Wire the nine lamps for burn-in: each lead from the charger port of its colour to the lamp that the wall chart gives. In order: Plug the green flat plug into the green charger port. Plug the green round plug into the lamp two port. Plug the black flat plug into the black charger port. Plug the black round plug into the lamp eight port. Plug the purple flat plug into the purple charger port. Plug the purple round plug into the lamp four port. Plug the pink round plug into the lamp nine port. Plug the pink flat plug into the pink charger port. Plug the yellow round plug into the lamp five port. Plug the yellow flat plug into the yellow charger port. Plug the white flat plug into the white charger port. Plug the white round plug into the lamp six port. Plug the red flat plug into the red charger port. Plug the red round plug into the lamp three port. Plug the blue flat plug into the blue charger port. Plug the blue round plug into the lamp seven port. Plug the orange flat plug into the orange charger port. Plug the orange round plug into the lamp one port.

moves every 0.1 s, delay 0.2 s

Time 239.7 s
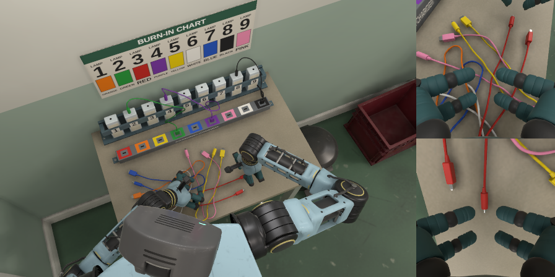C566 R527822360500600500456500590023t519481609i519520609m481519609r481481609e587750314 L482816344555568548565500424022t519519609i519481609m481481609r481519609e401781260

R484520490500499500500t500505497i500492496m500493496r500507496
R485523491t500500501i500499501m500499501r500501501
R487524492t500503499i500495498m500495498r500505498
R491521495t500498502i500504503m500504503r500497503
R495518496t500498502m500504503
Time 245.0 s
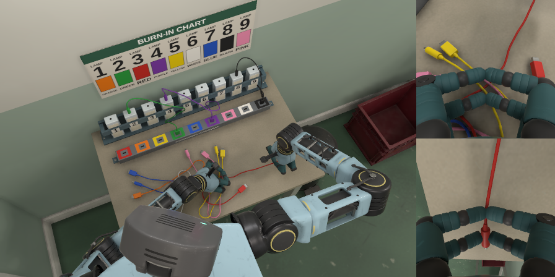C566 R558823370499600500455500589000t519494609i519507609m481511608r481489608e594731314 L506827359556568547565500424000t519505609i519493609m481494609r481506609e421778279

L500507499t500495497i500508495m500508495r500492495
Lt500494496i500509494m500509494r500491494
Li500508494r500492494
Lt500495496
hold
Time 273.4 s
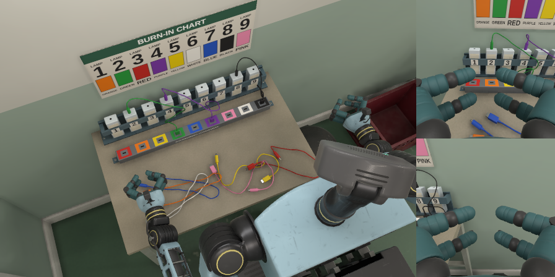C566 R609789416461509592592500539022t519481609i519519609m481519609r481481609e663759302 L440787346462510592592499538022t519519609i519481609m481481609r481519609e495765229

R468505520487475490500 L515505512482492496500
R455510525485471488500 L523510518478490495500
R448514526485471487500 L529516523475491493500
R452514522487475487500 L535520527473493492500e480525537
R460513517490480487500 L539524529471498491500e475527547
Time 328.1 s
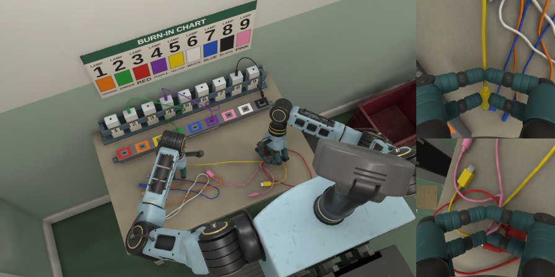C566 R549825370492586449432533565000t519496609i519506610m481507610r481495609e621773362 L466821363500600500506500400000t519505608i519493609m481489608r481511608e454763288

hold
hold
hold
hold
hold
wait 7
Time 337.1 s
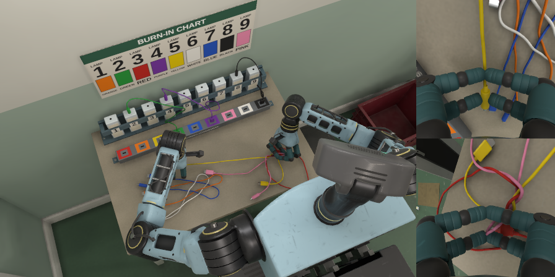C566 R559823373492586449432533565000t519496609i519506610m481507610r481495609e630771362 L467821363500600500506500400000t519505608i519493609m481489608r481511608e454763288

hold
hold
hold
hold
hold
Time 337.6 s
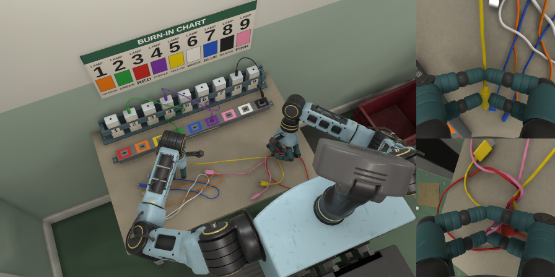C566 R559823373492586449432533565000t519496609i519506610m481507610r481495609e630771362 L467821363500600500506500400000t519505608i519493609m481489608r481511608e454763288

hold
hold
hold
hold
hold
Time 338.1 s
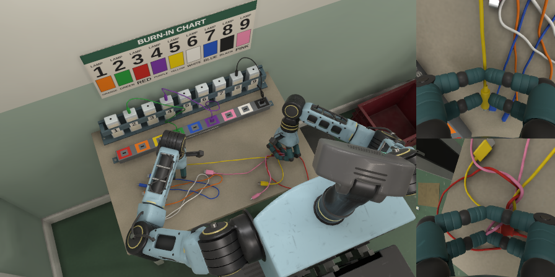C566 R559823373492586449432533565000t519496609i519506610m481507610r481495609e630771362 L467821363500600500506500400000t519505608i519493609m481489608r481511608e454763288

hold
hold
hold
hold
hold
hold
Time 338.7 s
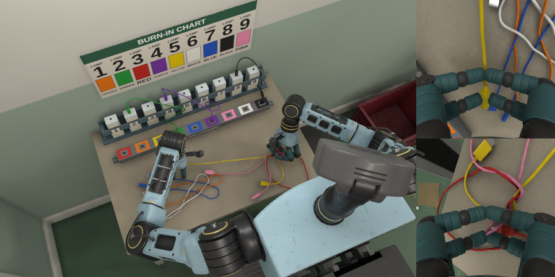C566 R559823373492586449432533565000t519496609i519506610m481507610r481495609e630771362 L467821363500600500506500400000t519505608i519493609m481489608r481511608e454763288

hold
hold
hold
hold
hold
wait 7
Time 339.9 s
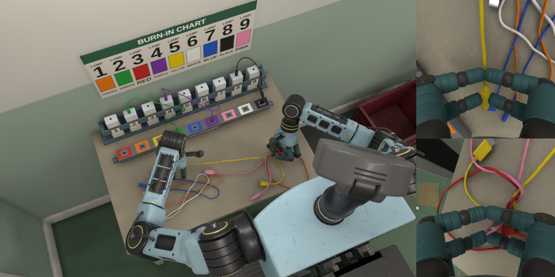C566 R559823373492586449432533565000t519496609i519506610m481507610r481495609e630771362 L467821363500600500506500400000t519505608i519493609m481489608r481511608e454763288

hold
hold
hold
hold
hold
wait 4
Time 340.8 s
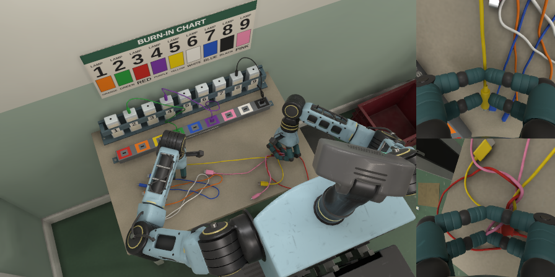C566 R559823373492586449432533565000t519496609i519506610m481507610r481495609e630771362 L467821363500600500506500400000t519505608i519493609m481489608r481511608e454763288

hold
hold
hold
hold
hold
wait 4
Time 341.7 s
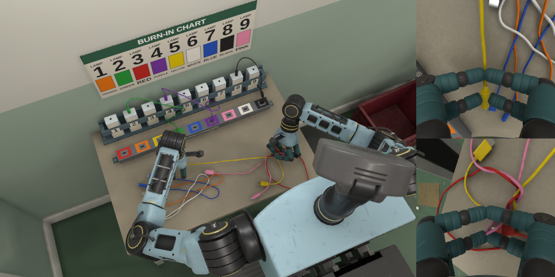C566 R559823373492586449432533565000t519496609i519506610m481507610r481495609e630771362 L467821363500600500506500400000t519505608i519493609m481489608r481511608e454763288

hold
hold
hold
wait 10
R501499500
R502498500
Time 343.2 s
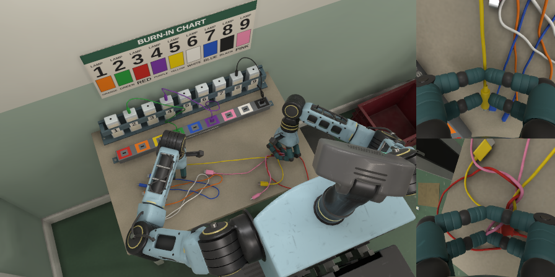C566 R559823373492586449432533565000t519496609i519506610m481507610r481495609e630771362 L467821363500600500506500400000t519505608i519493609m481489608r481511608e454763288

R504497501
R505496501
R506496501
R507495501
R507495502
R507495502
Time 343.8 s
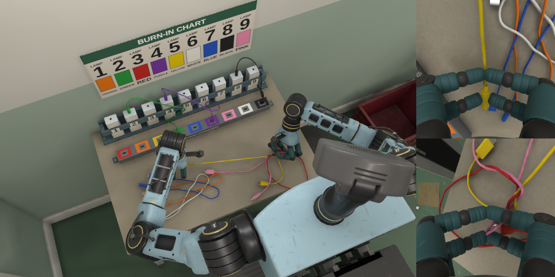C566 R561822373492586449432533565000t519496609i519506610m481507610r481495609e631771362 L467821363500600500506500400000t519505608i519493609m481489608r481511608e454763288

R506495502
R507495501
R507495502
R507495502
R506495502
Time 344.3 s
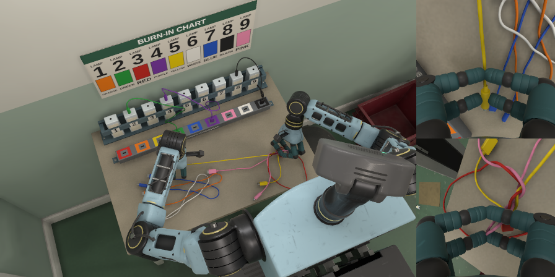C566 R563820374492586449432533565000t519496609i519506610m481507610r481495609e632770362 L467821363500600500506500400000t519505608i519493609m481489608r481511608e454763288

R507495502
R507495502
R507495502
R507495501
R506495501
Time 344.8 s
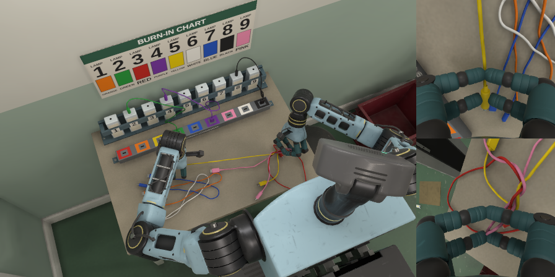C566 R565818375492586449432533565000t519496609i519506610m481507610r481495609e634769362 L467821363500600500506500400000t519505608i519493609m481489608r481511608e454763288

R506494501
R506494502e505494505
R506495502e506492507
R505496502e506491507
Re504494505
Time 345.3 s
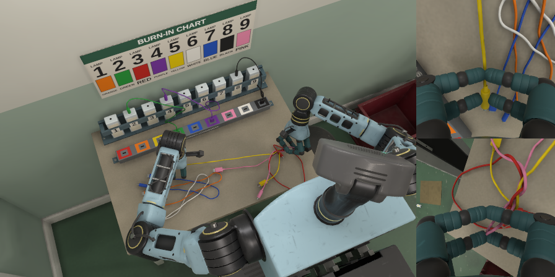C566 R568816376492586449432533565000t519496609i519506610m481507610r481495609e636768363 L467821363500600500506500400000t519505608i519493609m481489608r481511608e454763288

hold
hold
hold
hold
hold
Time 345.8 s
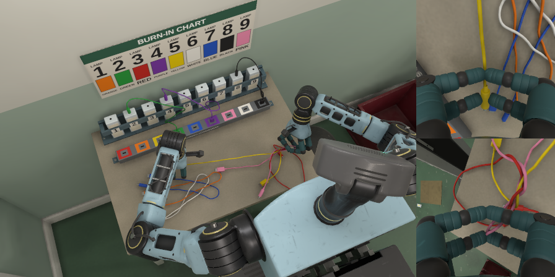C566 R569816377492586449432533565000t519496609i519506610m481507610r481495609e638765365 L467821363500600500506500400000t519505608i519493609m481489608r481511608e454763288

hold
hold
hold
hold
hold
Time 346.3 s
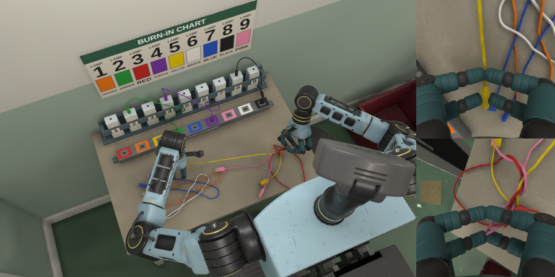C566 R569816377492586449432533565000t519496609i519506610m481507610r481495609e638765365 L467821363500600500506500400000t519505608i519493609m481489608r481511608e454763288

hold
hold
hold
hold
hold
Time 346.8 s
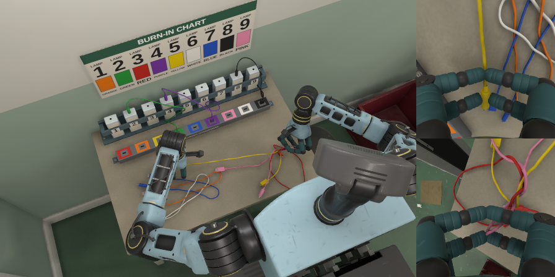C566 R569816377492586449432533565000t519496609i519506610m481507610r481495609e638765365 L467821363500600500506500400000t519505608i519493609m481489608r481511608e454763288

hold
hold
hold
hold
hold
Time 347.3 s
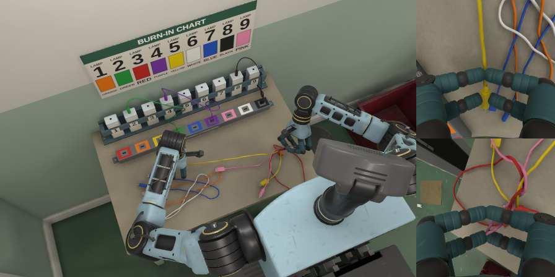C566 R569816377492586449432533565000t519496609i519506610m481507610r481495609e638765365 L467821363500600500506500400000t519505608i519493609m481489608r481511608e454763288

hold
hold
hold
hold
hold
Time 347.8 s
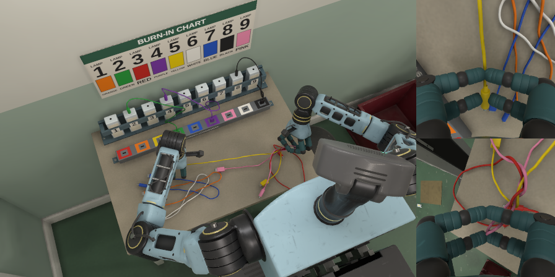C566 R569816377492586449432533565000t519496609i519506610m481507610r481495609e638765365 L467821363500600500506500400000t519505608i519493609m481489608r481511608e454763288

hold
hold
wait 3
R499496499 L498497499
R497493499 L496493498
R493489499 L493489497
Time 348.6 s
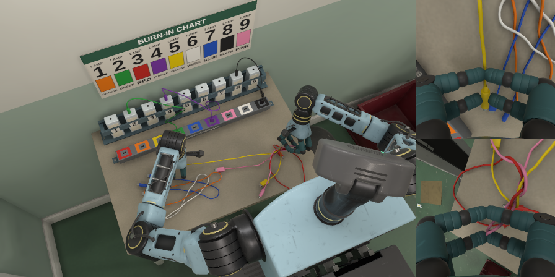C566 R569816377492586449432533565000t519496609i519506610m481507610r481495609e638765365 L467821363500600500506500400000t519505608i519493609m481489608r481511608e454763288

R491486500e493495509 L491486496
R488483500e493491513 L490483495
R487480500e492490514 L489480495
R486478500e491490515 L487478495
R485476500e490489515 L486476494
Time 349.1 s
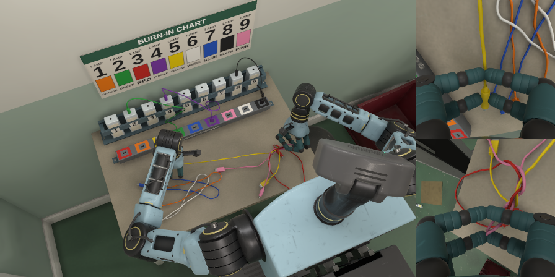C566 R566811377492586449432533565000t519496609i519506610m481507610r481495609e636764367 L464816363500600500506500400000t519505608i519493609m481489608r481511608e452761287

R484475500e488490515 L485475494
R483474500e487488516 L485474494
R482474500e487486517 L485474494
R482474500e487483518 L484474494
R483474501e486483517 L485474494
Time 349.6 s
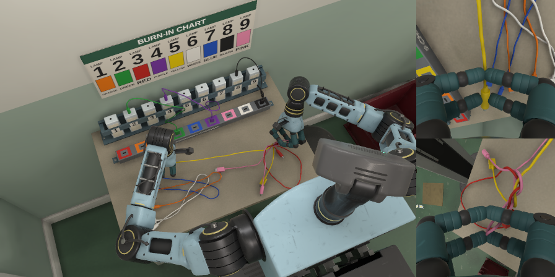C566 R559802377493586449432533565000t519496609i519506610m481507610r481495609e633760373 L458807361500600500506500400000t519505608i519493609m481489608r481511608e448757285

R483474501e485486514 L485475494
R484476500e485489511 L486476494
R485478500e486488511 L487477494
R487480500e488487511 L488479495
R489482500e489487510 L490482495
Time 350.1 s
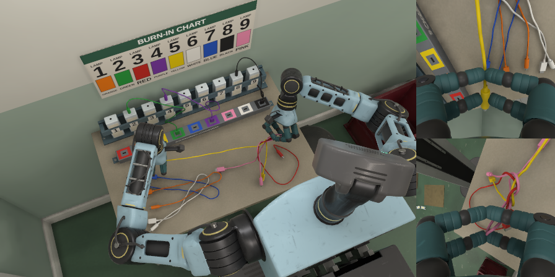C566 R552792378493586449432533565000t519496609i519506610m481507610r481495609e627754379 L452797358500600500506500400000t519505608i519493609m481489608r481511608e445753283

R491485500 L492485496
R493487500 L494488497
R496492499 L496492497
L498495498
R500498499
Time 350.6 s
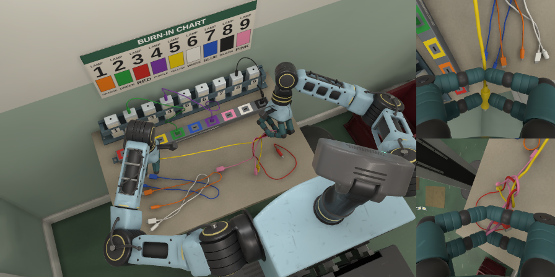C566 R547785378493586449432533565000t519496609i519506610m481507610r481495609e623750382 L447790357500600500506500400000t519505608i519493609m481489608r481511608e443749282

hold
hold
hold
hold
hold
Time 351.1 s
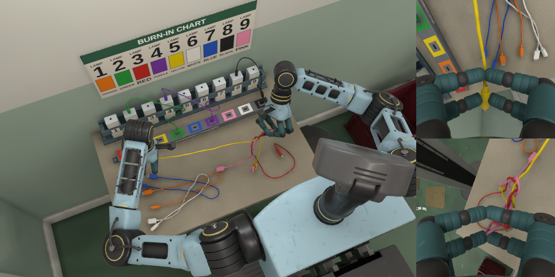C566 R546784378492586449432533565000t519496609i519506610m481507610r481495609e622749383 L447789357500600500506500400000t519505608i519493609m481489608r481511608e443749282

hold
hold
hold
hold
hold
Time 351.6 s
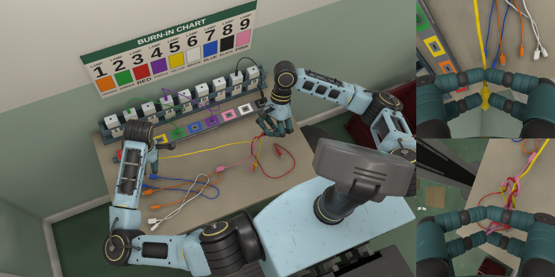C566 R546784378492586449432533565000t519496609i519506610m481507610r481495609e622749383 L447789357500600500506500400000t519505608i519493609m481489608r481511608e443749282

hold
hold
hold
hold
hold
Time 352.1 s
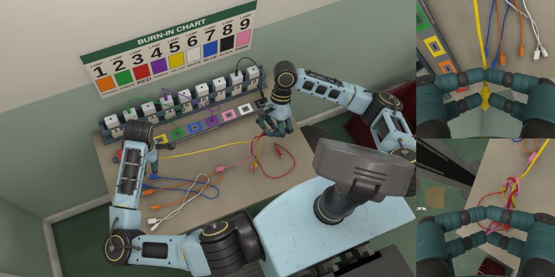C566 R546784378492586449432533565000t519496609i519506610m481507610r481495609e622749383 L447789357500600500506500400000t519505608i519493609m481489608r481511608e443749282

hold
hold
hold
hold
hold
